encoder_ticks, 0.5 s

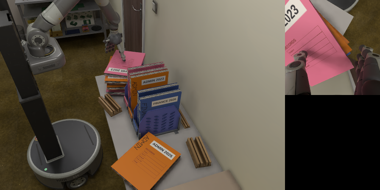R joints 11 44 28 109 -49 42 -70, 565 99 196, 1 -4 -100, -21 98 -4, 152, tips 0 -93 175, 30 91 178, 0 91 178, -30 90 178. Torso joints 865. Base. Camera -14 -1356 1181, 36 65 -67, 88 -48 1
2168,2551,2368,3292,1487,2524,1251,152,0,-93,175,30,91,178,0,91,178,-30,90,178,865,0,0,2048

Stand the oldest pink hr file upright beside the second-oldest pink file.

2154,2590,2343,3257,1492,2513,1295,152,0,-93,176,30,91,178,0,90,178,-30,90,178,864,0,0,2048
